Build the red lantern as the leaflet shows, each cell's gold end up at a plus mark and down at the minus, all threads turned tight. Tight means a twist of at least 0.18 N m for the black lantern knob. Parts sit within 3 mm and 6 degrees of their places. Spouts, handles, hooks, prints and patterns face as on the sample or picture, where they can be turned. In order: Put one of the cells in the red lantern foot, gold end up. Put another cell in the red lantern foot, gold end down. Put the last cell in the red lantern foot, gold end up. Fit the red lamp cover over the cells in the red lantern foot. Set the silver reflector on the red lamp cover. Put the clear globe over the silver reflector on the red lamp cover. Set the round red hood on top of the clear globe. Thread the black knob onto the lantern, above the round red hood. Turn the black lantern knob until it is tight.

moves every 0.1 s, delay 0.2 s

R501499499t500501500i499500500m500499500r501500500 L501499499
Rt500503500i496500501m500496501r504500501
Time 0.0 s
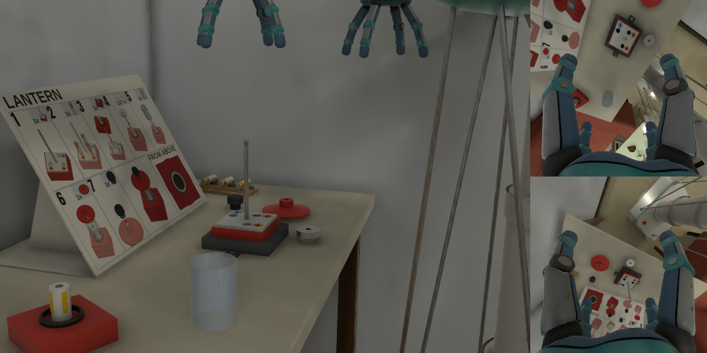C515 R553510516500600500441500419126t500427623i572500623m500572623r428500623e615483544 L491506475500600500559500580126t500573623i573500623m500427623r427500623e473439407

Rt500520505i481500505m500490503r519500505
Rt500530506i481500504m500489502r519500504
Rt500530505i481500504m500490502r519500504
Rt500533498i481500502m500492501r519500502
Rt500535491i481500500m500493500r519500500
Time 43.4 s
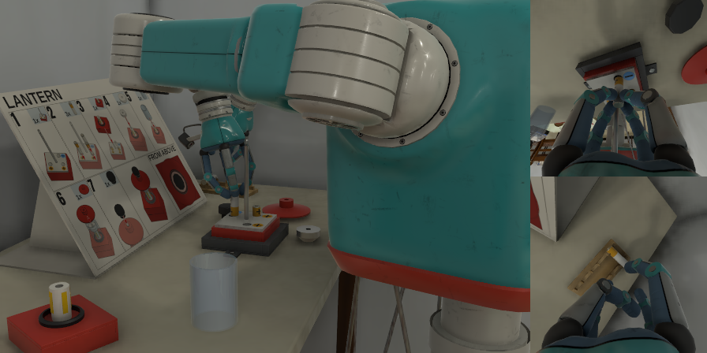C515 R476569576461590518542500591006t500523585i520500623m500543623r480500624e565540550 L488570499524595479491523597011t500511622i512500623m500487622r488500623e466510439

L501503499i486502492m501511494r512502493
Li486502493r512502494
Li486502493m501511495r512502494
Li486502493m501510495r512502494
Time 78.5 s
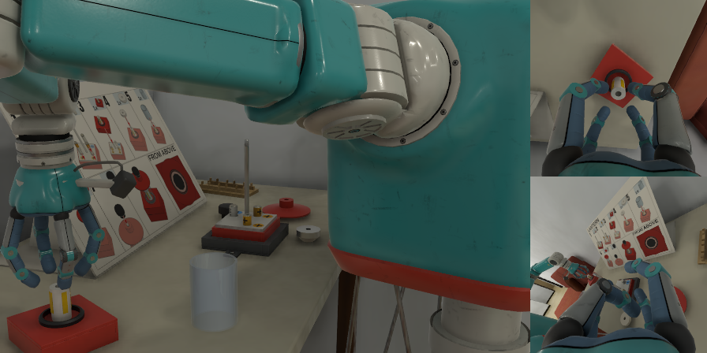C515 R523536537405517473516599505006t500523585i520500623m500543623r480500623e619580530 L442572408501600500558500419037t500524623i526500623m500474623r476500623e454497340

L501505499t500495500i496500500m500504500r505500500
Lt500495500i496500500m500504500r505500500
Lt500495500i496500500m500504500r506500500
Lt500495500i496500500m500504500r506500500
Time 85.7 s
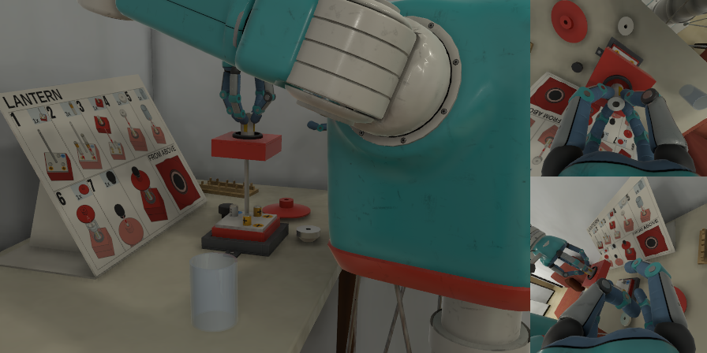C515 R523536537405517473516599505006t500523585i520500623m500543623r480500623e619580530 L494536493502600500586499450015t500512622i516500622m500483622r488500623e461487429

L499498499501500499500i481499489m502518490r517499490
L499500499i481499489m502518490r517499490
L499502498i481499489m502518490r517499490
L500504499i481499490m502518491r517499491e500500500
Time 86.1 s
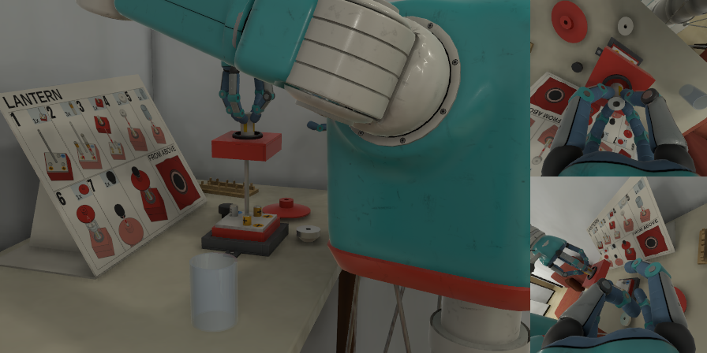C515 R523536537405517473516599505006t500523585i520500623m500543623r480500623e619580530 L494536493503600501586498450015t500512622i516500622m500484622r488500623e460487428

L500505499i481499490m502518491r517499491
Li481499490m502518491r517499491
L500504499i481499490m502518491r517499491
Li481499490m502518491r517499491
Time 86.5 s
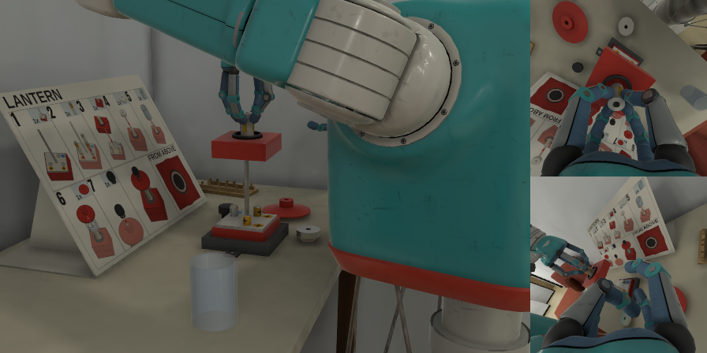C515 R523535537405517473516599505006t500523585i520500623m500543623r480500623e619580530 L494536493502600502586499450015t500512622i516500622m500484622r488500623e460486428

Li481499490m502518490r517499491
L500500499i481499490m502518490r517499491
L500497499i481499490m502518491r517499491
L501498500499501500500i481499490m502518490r517499490
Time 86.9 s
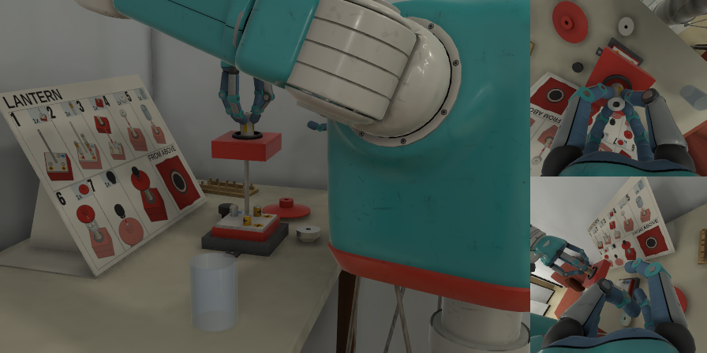C515 R523536537405517473516599505006t500523585i520500623m500543623r480500623e619580530 L494536493502600501586499450015t500512622i516500622m500484622r488500623e460486428

L502500499498502501500i482499490m502518490r518499490
L502503499i482499490m502518490r518499490
L502505499i481499490m502518490r517499490
L501505499i481499490m502518491r517499490
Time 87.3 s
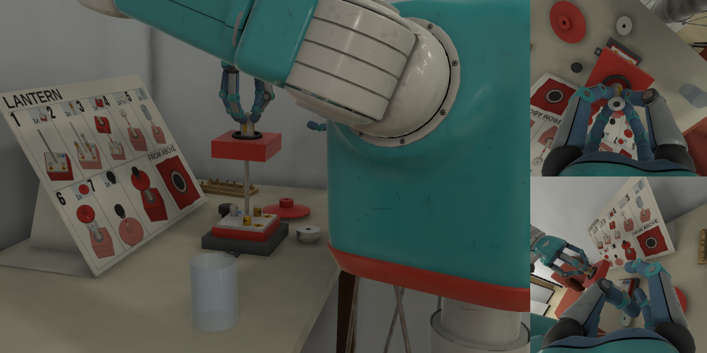C515 R523535537405517473516599505006t500523585i520500623m500543623r480500623e619580530 L494536493502600499585498448015t500512622i516500622m500484622r488500623e461486429

Li481499490m502518491r517499491
Li481499490m502518491r517499491
Li481499490m502518491r517499491
L500504499i481499490m502517491r517499491
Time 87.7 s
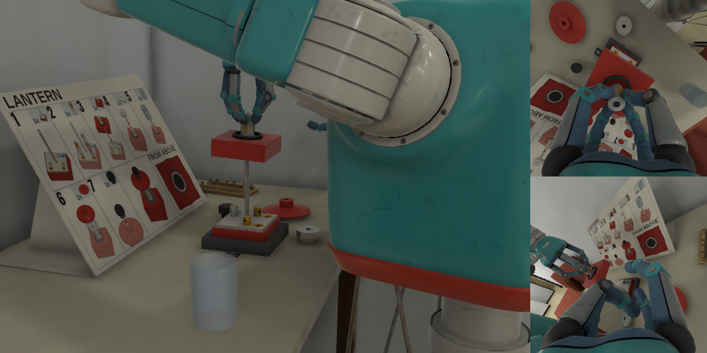C515 R523536537405517473516599505006t500523585i520500623m500543623r480500623e619580530 L494536493502600500585499448015t500512622i516500622m500484622r488500623e461486429

L500500499i481499490m502517491r517499491
L500497500i481499490m502517491r517499491
L499498501499500498500i482499490m502518491r517499490
L499500502498501496500i482499490m502518491r518499490
L499503501498501497500i482499490m502518491r518499490
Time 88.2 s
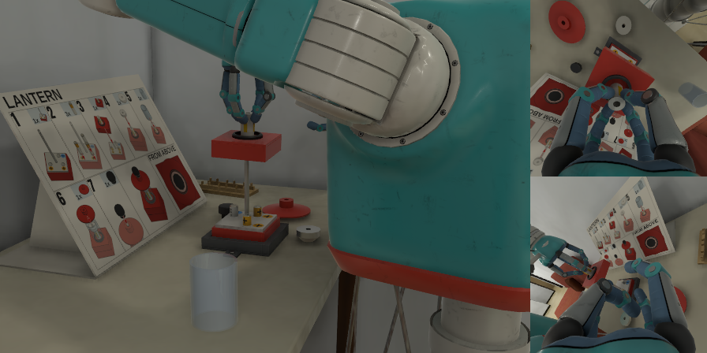C515 R523536537405517473516599505006t500523585i520500623m500543623r480500623e619580530 L494536493503600499585497448015t500512622i516500622m500484622r487500623e461486429

L500505500i482499490m502518491r518499490
Li482499490m502518491r517499490
Lm502517491r517499490
L500505500m502517491
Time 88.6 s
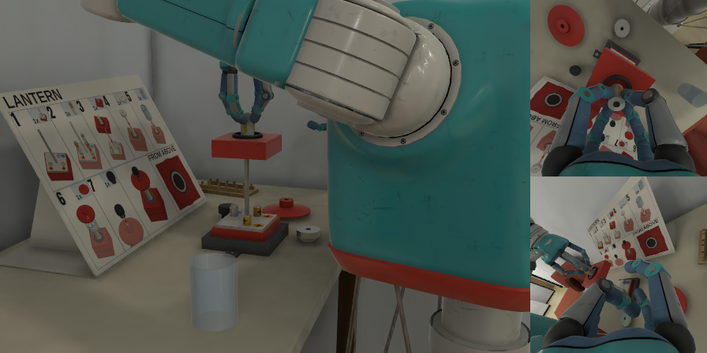C515 R524535537405517473516599505006t500523585i520500623m500543623r480500623e619580530 L494536493505600497585494447015t500512622i516500622m500484622r488500623e461487430

Lm502517491r517499491
L500504499i481499490m502517491r517499491
L500500499m502517491r517499491
L500497499m502517491
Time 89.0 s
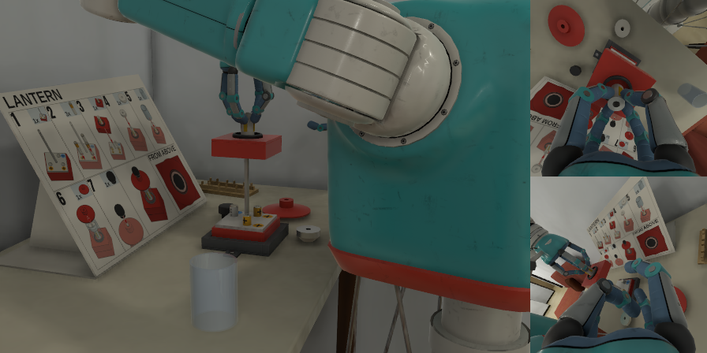C515 R523536537405517473516599505006t500523585i520500623m500543623r480500623e619580530 L494536493505600497585494447015t500512622i516500622m500484622r488500622e461487430

L500498498501500500500m502517491
L500499496502500500500m502517491
L500502496m502517491
L500505498m502517491
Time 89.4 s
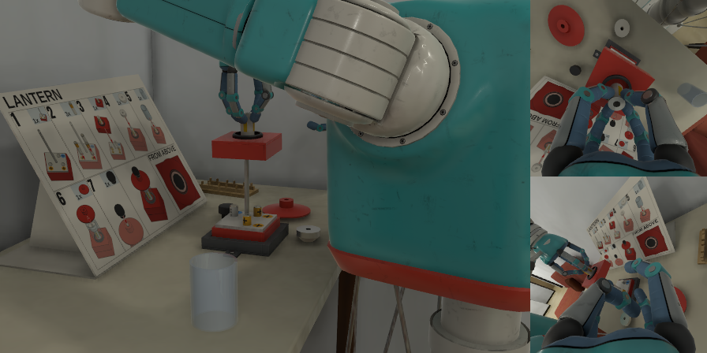C515 R523536537405517473516599505006t500523585i520500623m500543623r480500623e619580530 L494536493505600498585495447015t500512622i516500622m500484622r488500623e460487429

Lm502517491
Lm502517491
Lm502517491
Lm502517491
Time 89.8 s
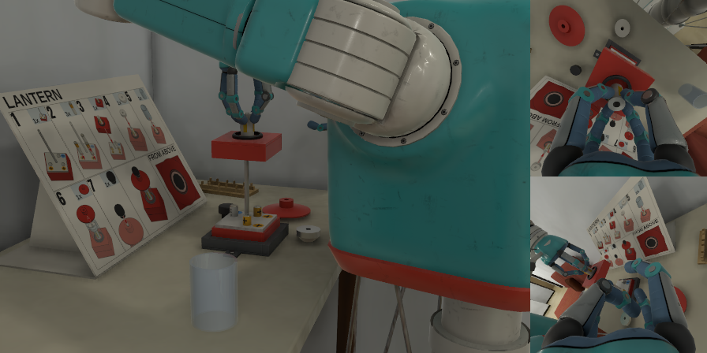C515 R523535537405517473516599505006t500523585i520500623m500543623r480500623e619580530 L494536493505600499585495447015t500512622i516500622m500484622r488500623e460487428

Lm502517491
L500500499m502517491
L500497500m502517491
L501498501499500501500m502517491
L503500501498501501500m502517491r518500490
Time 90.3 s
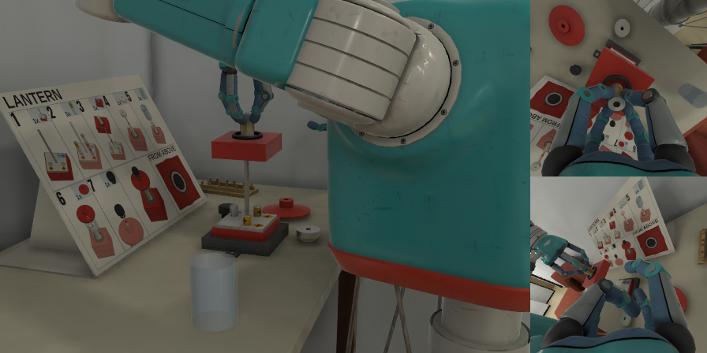C515 R523536537405517473516599505006t500523585i520500623m500543623r480500623e619580530 L494536492505600499585495447015t500512622i516500622m500484622r488500623e460487428

L503503500m502517491
L502505500m502517491
L501504500m502517491
Lm502517491
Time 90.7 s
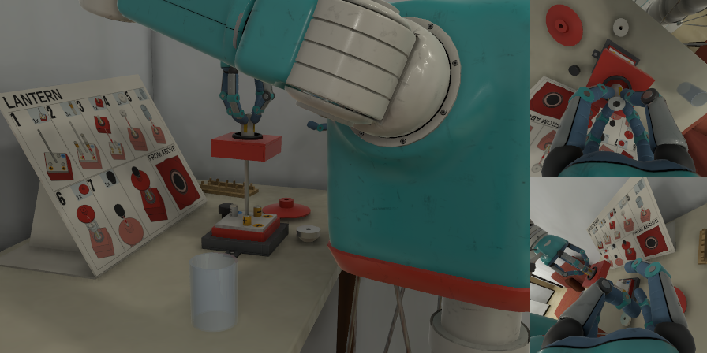C515 R523535537405517473516599505006t500523585i520500623m500543623r480500623e619580530 L494537493504600497584495447015t500512622i516500622m500484622r488500623e461488430

Lm502517491
Lm502517491
L501500500m502517491
L501508500m502517491
L501518499m502517491
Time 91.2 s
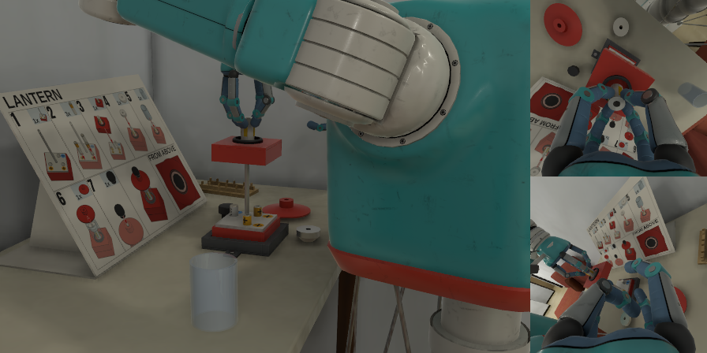C515 R523536537405517473516599505006t500523585i520500623m500543623r480500623e619580530 L494538493504600497584495447015t500512622i516500622m500484622r488500623e461488430

L501528499i482500490m502517491
L501535499501500499500m502517491
L501538500m502517491
L500535500m502517491r518500489
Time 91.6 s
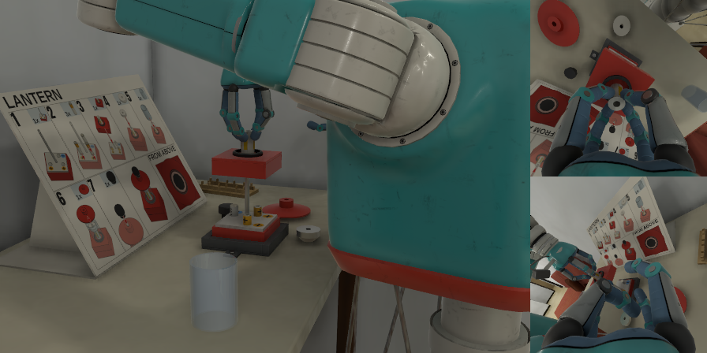C515 R523536537405517473516599505006t500523585i520500623m500543623r480500623e619580530 L494548493505600497584494447015t500512622i516500622m500484622r488500623e459494430

L501528499m502517491e498513500
L501520499m502517491
L501513500m502517491
L501509500m502517492
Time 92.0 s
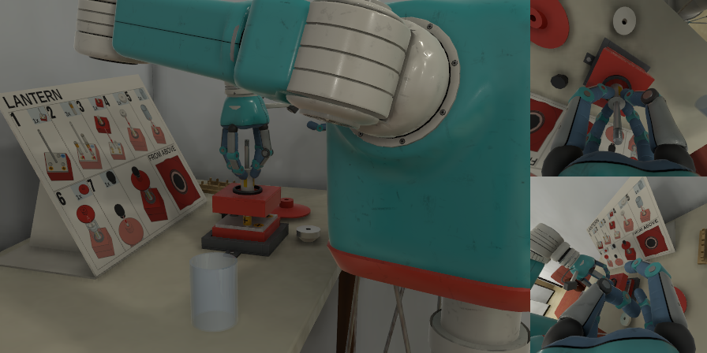C515 R523536537405517473516599505006t500523585i520500623m500543623r480500623e619580530 L494562493505600497585494447015t500512622i516500622m500484622r488500623e458501431

Lm502517492
Lm502517491
Lm502517491
Lm502517491
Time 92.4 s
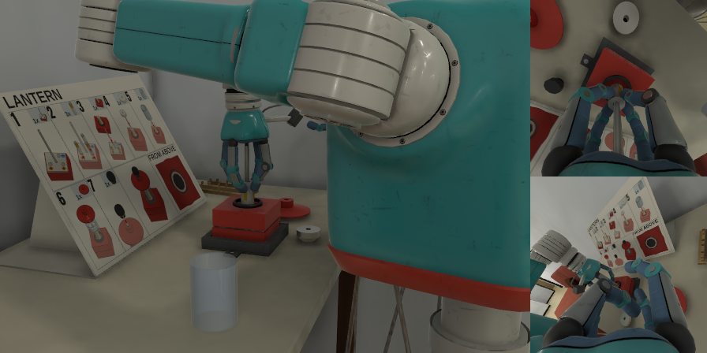C515 R523536537405517473516599505006t500523585i520500623m500543623r480500623e619580530 L494565493505600498584494447015t500512622i516500622m500484622r488500623e459502431

L501499499t500491495i486500493m502513494r514500493
Lt500497498i495500498m501505498r505500498
Lt500501500i501500500m500499500r499500500
Lt500502500i502500500m500498500r498500500
Lt500503500i503500500m500497500r497500500
Lt500504500i504500500m500496500r496500500
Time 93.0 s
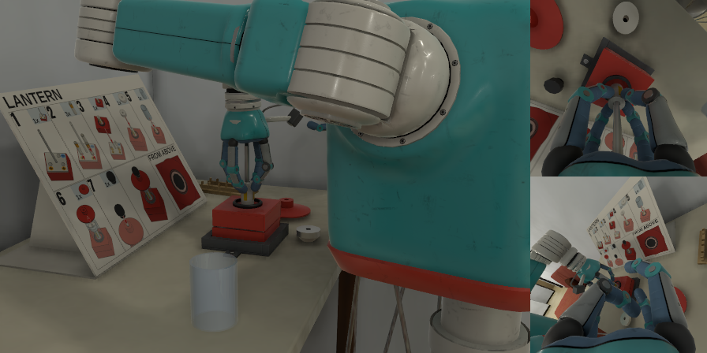C515 R523536537405517473516599505006t500523585i520500623m500543623r480500623e619580530 L494565493505600497585494447019t500514623i518500623m500481623r485500623e458502431

Lt500511500i509500500m500490500r488500499
Lt500510500i507500500m500492500
Lm500496500r492500500
hold
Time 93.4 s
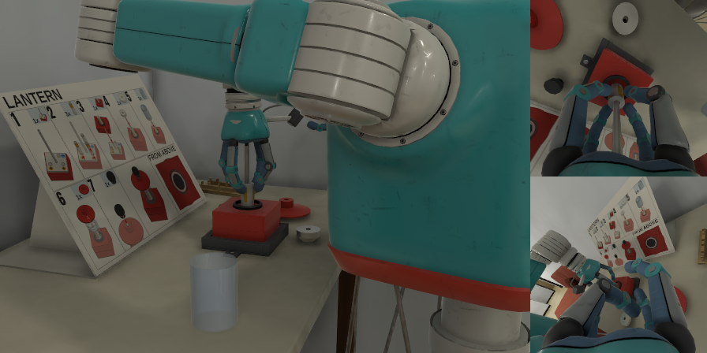C515 R523536537405517473516599505006t500523585i520500623m500543623r480500623e619580530 L494565493505600497584494447036t500523623i525500622m500474623r477500623e458502431

Li501500501
Lt500501500
L500497500
L501490500m500500501
L501481500
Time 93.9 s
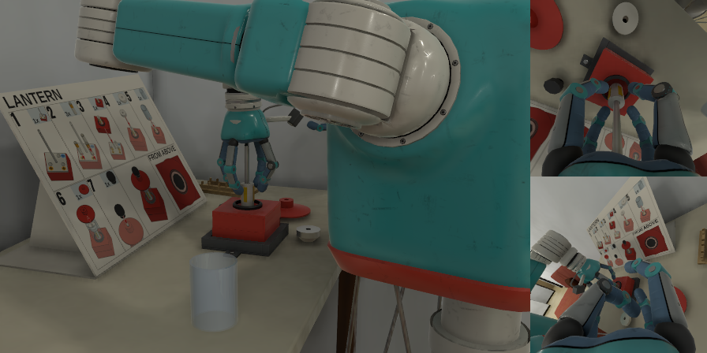C515 R523536537405517473516599505006t500523585i520500623m500543623r480500623e619580530 L494565493505600497584494447040t500526623i527500623m500473623r474500623e458502431

L501471500
L500463499
L500455500
L500451499
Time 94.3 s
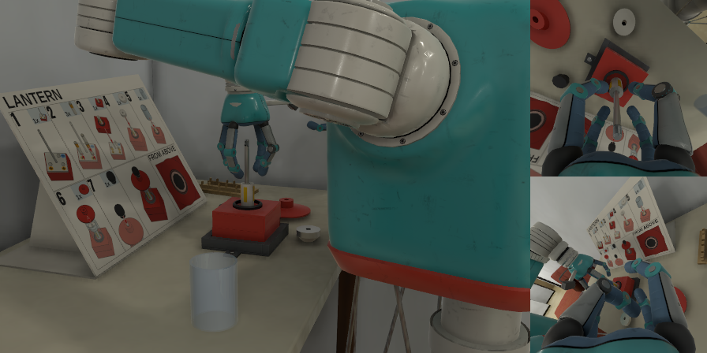C515 R523536537405517473516599505006t500523585i520500623m500543623r480500623e619580530 L494554493505600498584494447040t500527623i527500623m500473623r474500623e459496430

L501458499
L501470500
L500483500
hold
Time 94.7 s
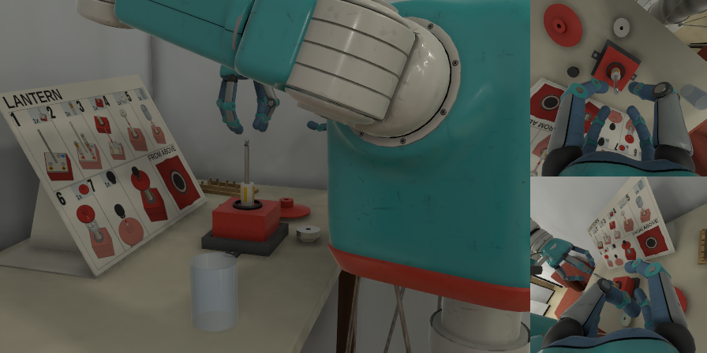C515 R523536537405517473516599505006t500523585i520500623m500543623r480500623e619580530 L494537493505600498584494447040t500527623i527500623m500473623r474500623e460488429

hold
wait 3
Le500498500
R501500500e502497495 Le500495500
Re503496493 Le500495500
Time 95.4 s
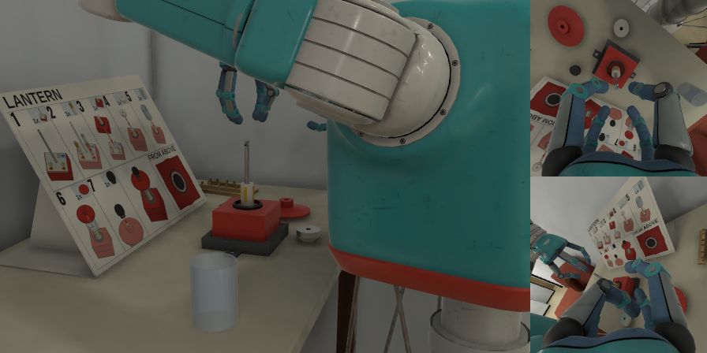C515 R523536537405517473516599505006t500523585i520500623m500543623r480500623e619580530 L494536493505600498584494447040t500527623i527500623m500473623r474500623e461487429

Re504494492 Le499496500
Re504492491 L501500500e499495500
Re505491489 Le499493500
Re505489488 L501500499e499493500
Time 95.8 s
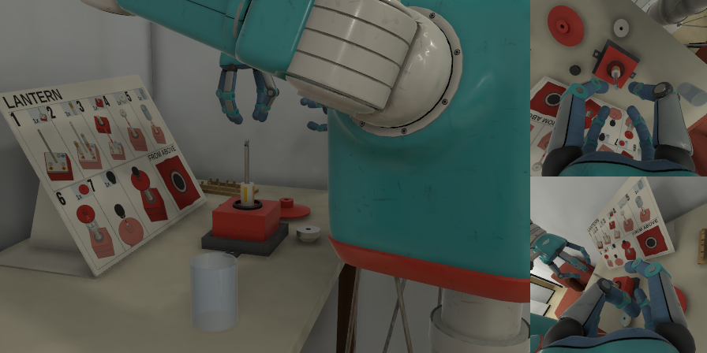C515 R523536537405517473516599505006t500523585i520500623m500543623r480500623e620577527 L494536493505600498584494447040t500527623i527500623m500473623r474500623e461484429

R500500499e506488487 Le499492500
Re506487487 Le499492500
Re506485487 Le499491500
Re506484486 Le499490500
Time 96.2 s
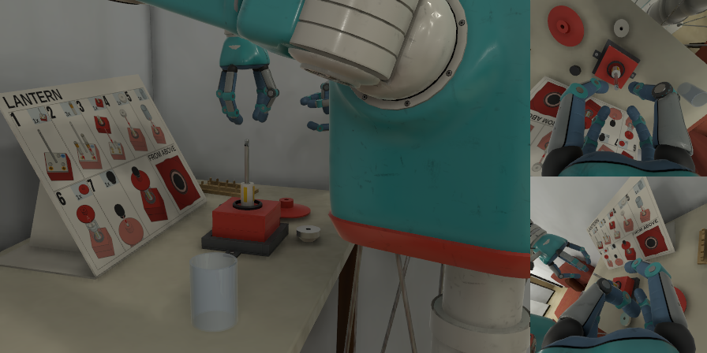C515 R523536537405517473516599505006t500523585i520500623m500543623r480500623e623572522 L494536493505600497584494447040t500527623i527500623m500473623r474500623e460481429

R501499499e506483486 Le499490500
R501500499500500499500e505483487 Le500490501
R501499499e504483488 Le500491501
Re504483488 Le500491501
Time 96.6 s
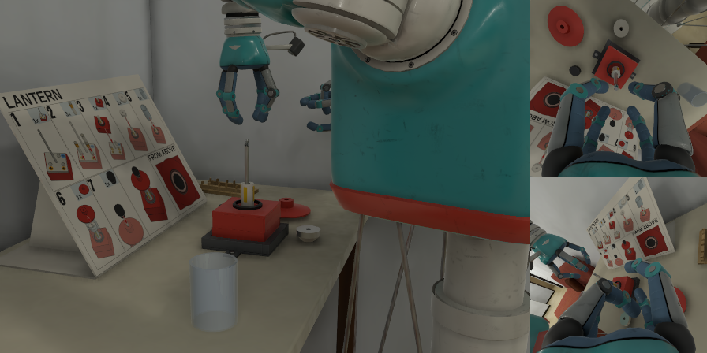C515 R523536537405517473516599505006t500523585i520500623m500543623r480500623e625565516 L494536493505600498584494447040t500527623i527500623m500473623r474500623e460476430

R501499499e504482488 Le500491501
Re504482488 Le500490501
Re503482490 L501499499e500490501
R501499500e503482491 L501498499e500491501
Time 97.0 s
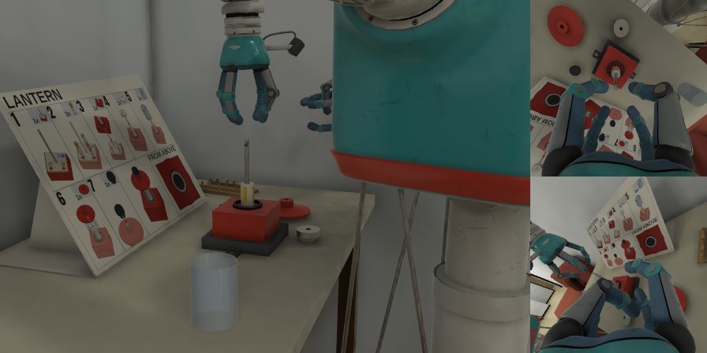C515 R523536537405517473517598505006t500523585i520500623m500543623r480500623e627557511 L494536493505600497585494447040t500527623i527500623m500473623r474500623e460472430

Re502482491 Le501492501
Re501482491 Le501491501
Re501481491 Le501491501
R501499499e501481492 Le501491501
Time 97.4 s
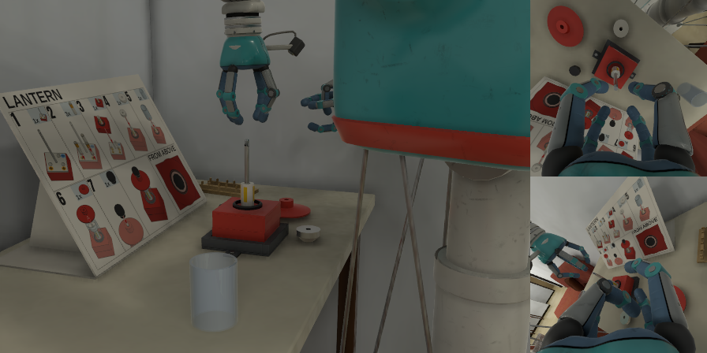C515 R523536537405517473516599505006t500523585i520500623m500543623r480500623e627550507 L494536493505600497585494447040t500527623i527500623m500473623r474500623e461468431

Re501484493 L501498500e501492501
Re500487495 Le501494501
Re500489496 Le501495500
Re500491497 Le500496500
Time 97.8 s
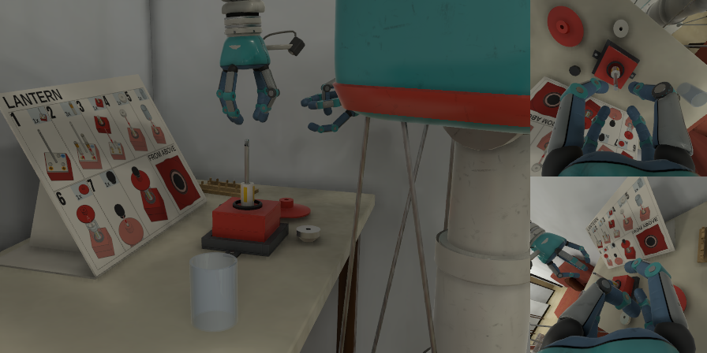C515 R523536537405517473516599505006t500523585i520500623m500543623r480500623e628542504 L494536493505600497585494447040t500527623i527500623m500473623r474500623e461465431

R501498499 L501498499
Re500496499 Le500498500
hold
hold
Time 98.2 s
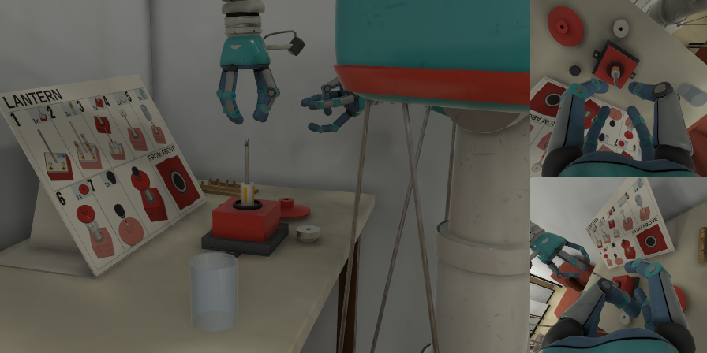C515 R523536537405517473516599505006t500523585i520500623m500543623r480500623e628540503 L494536493505600497585494447040t500527623i527500623m500473623r474500623e462464431

hold
hold
hold
R500501496506497498500t500493512i501500500m500488501r499500500 L499501489501503500500t500504501i503500500m500496500r496500500
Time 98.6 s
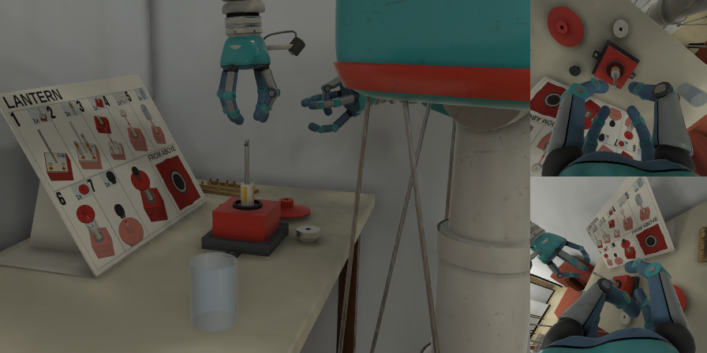C515 R523536537405517473516599505006t500523585i520500623m500543623r480500623e628539503 L494536493505600497585494447040t500527623i527500623m500473623r474500623e462464431

R500504491513494496500t500468533i509500500m500486500r491500500 L498504477501505500500t500512501i512500500m500488500r488500500
R499508485521491494500t500441536i518500500m500496500r483500500 L495508463501508500500t500520500i520500500m500480500r480500500
R499511481526489492500t500446524i519500500m500505499r481500500 L495511454501509501500t500518500i519500500m500482500r481500500
R499513479528487491500t500465508 L495512449500510501500
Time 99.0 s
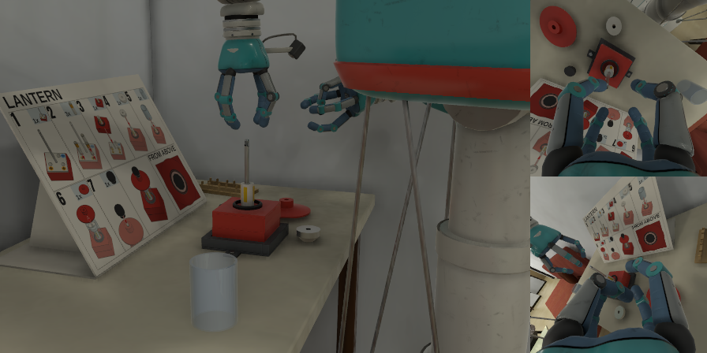C515 R523539533409527469520595523024t500496615i527500623m500533624r473500623e629538506 L493538484505600498581495441060t500537624i536500624m500464624r464500623e457464425

R499514479529487491500t500486501r493500500 L494512448500511501500m500494499
R499513479529487491500 L494512448501511501500
R499513478529487491500t500498500i501500500 L494512448501511501500
R499514478528486490500 L494513447500511501500
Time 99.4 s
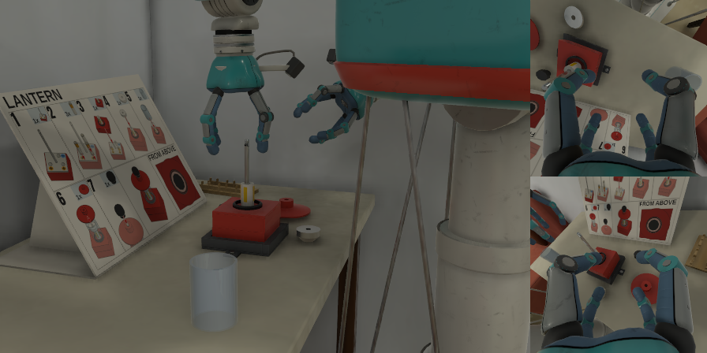C515 R523546525420552470524573564066t500461623i540500623m500540623r460500623e630536512 L490544462503600499570497429083t500549624i548500624m500452623r452500623e448464409

R499514478527484490500 L494513448500511501500
R498514478526482490500 L495513448501511500500
R498514478523480489500 L494513449501510501500e494500459
R498514478520477488500 L494514450500510501500
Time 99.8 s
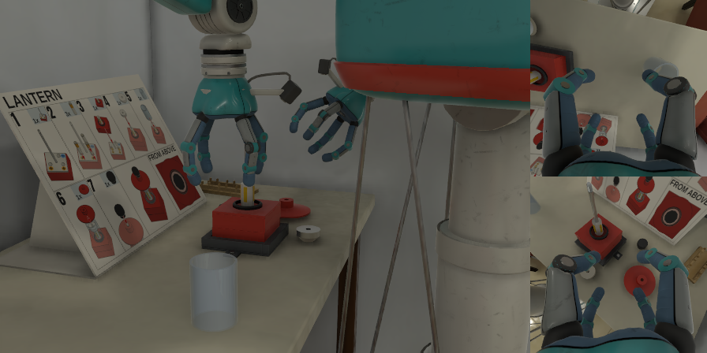C515 R522553516435573479513538592067t500460623i540500623m500540623r460500623e626535518 L488550440502600500558499418084t500549624i549500624m500452623r452500623e444465392

R499515479518475487500 L495516454500510501500
R498515479517475487500 L497519470500506501500
R498514479516475487500 L499520486500503500500
R498514479516475486500 L500513497500501500500
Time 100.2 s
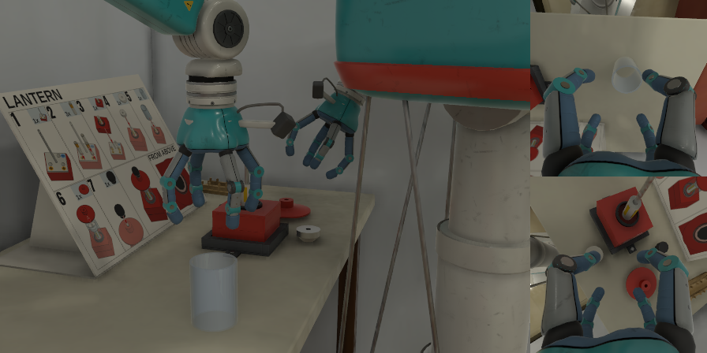C515 R522559508454587483487513598067t500460623i540500623m500540623r460500623e618533524 L486556423500600500547500412084t500549624i549500624m500452623r452500623e443466379

R498515479516475486500
R498516478516475487500 L500500500
R499517479515477488500
R500520487509485492500
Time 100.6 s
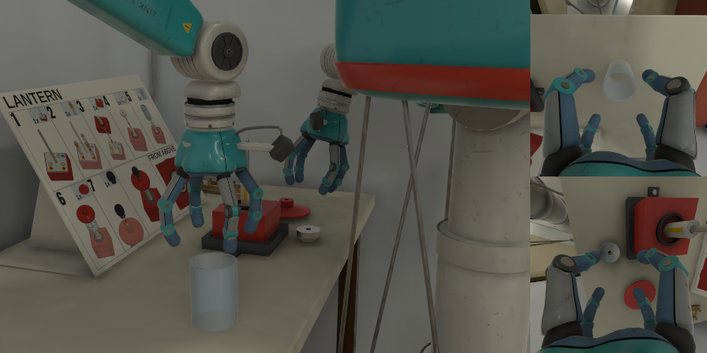C515 R521568498480598495449494586067t500460623i540500623m500540623r460500623e598530528 L485561421500600500546500411084t500549624i549500624m500452623r452500623e443470377

R500522495504494497500
R501515498501498499500 L501498500
hold
hold
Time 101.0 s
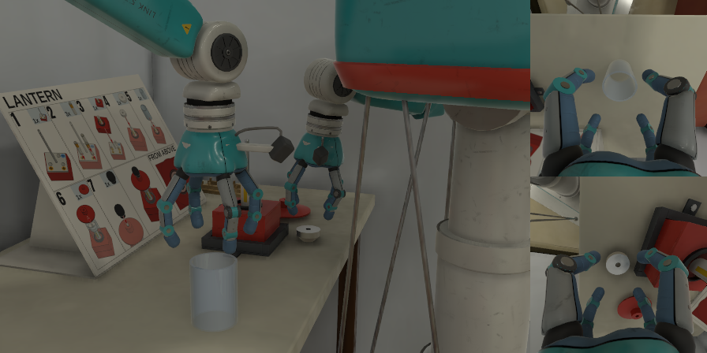C515 R521576495488599502436491577067t500460623i540500623m500540623r460500623e593530526 L485562421500600500546500411084t500549624i549500624m500452623r452500623e443470377

hold
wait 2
R499505502t500505500i495500500m500495500r505500500
R497511504
R498516503t500505500i495500500m500495500r505500500
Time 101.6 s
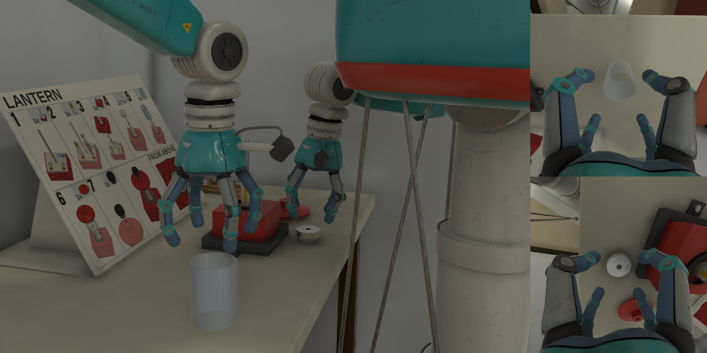C515 R521576495488599501436491577067t500460623i540500623m500540623r460500623e593530526 L485561421500600500546500411084t500549624i549500624m500452623r452500623e443470377

R499517502t500505500i495500500m500495500r505500500
R500514500t500505500i495500500m500495500r505500500
R500509500t500505500i494500500m500495500r505500500
R500505500t500505500i495500500m500495500r505500500
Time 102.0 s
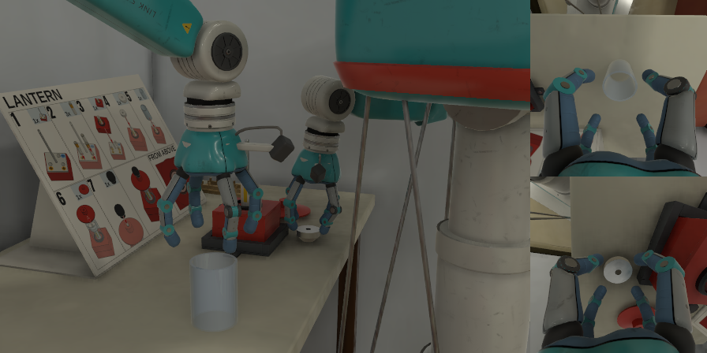C515 R520584496488599501437491577055t500467623i534500623m500534623r466500623e593530525 L485561421500600500546500411084t500549624i549500624m500452623r452500623e443470377

Rt500505500i495500500m500495500r505500500
R501499499t500505500i494500500m500495500r505500500
Rt500505500i494500500m500495500r505500500
Rt500505500i494500500m500495500r505500500
